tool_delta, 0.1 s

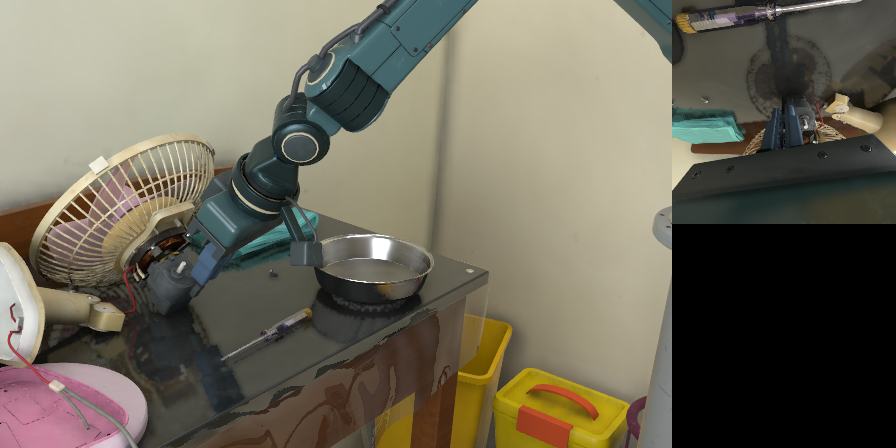R -125 370 833, -46 82 34, -52 6 -85, 5. Camera 426, 1 35 94, 100 -4 0

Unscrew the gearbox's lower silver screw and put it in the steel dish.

R501500501500500459495
